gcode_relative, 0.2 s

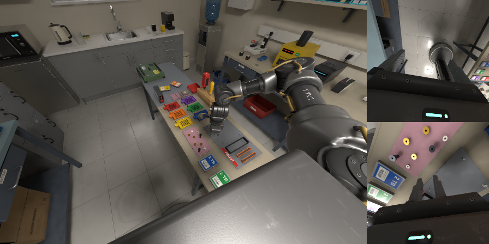R 437 -347 90, 0 -1 -100, 86 -50 1, 26. L 477 416 438, 0 0 -100, 0 -100 0, 110. Base. Camera 121 -30 701, 59 -25 -77, -39 -92 0

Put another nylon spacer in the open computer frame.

T1 G91 G1 X-18.2 Y29.1 Z-7.7
